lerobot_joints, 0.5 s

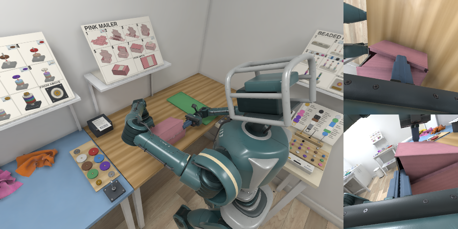R joints 38 53 -63 92 -19 54 -94, 428 -102 896, 2 100 0, 96 -2 -26, 2. L joints 100 16 -119 65 124 -83 -52, 509 110 895, -31 -5 -95, 95 -4 -30, 0. Torso joints 365. Base. Camera -52 540 1663, 52 -56 -65, -70 -71 5
{"right_j1.pos": 38.0, "right_j2.pos": 52.6, "right_j3.pos": -63.2, "right_j4.pos": 91.8, "right_j5.pos": -19.3, "right_j6.pos": 54.3, "right_j7.pos": -93.5, "right_grip.pos": 2, "left_j1.pos": 99.7, "left_j2.pos": 16.5, "left_j3.pos": -118.5, "left_j4.pos": 64.8, "left_j5.pos": 124.4, "left_j6.pos": -83.1, "left_j7.pos": -52.2, "left_grip.pos": 0, "t1.pos": 365.4, "forward.pos": 0.0, "left.pos": 0.0, "turn_left.pos": 0.0}

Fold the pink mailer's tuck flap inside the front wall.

{"right_j1.pos": 38.1, "right_j2.pos": 52.5, "right_j3.pos": -63.2, "right_j4.pos": 91.6, "right_j5.pos": -19.4, "right_j6.pos": 54.7, "right_j7.pos": -93.7, "right_grip.pos": 0, "left_j1.pos": 108.2, "left_j2.pos": 16.8, "left_j3.pos": -116.3, "left_j4.pos": 80.8, "left_j5.pos": 118.4, "left_j6.pos": -62.0, "left_j7.pos": -37.7, "left_grip.pos": 0, "t1.pos": 365.2, "forward.pos": 0.0, "left.pos": 0.1, "turn_left.pos": 0.0}
